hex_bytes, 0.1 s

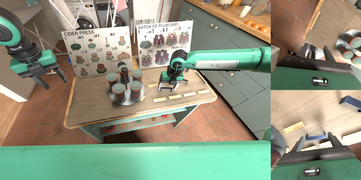R 198 494 389, 0 100 0, 100 0 -1, 86. L -328 310 272, 0 100 0, 85 0 52, 57. Camera 540, 0 80 60, 100 0 0

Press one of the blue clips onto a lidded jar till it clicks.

8008008008008008009608008008008008008007A4
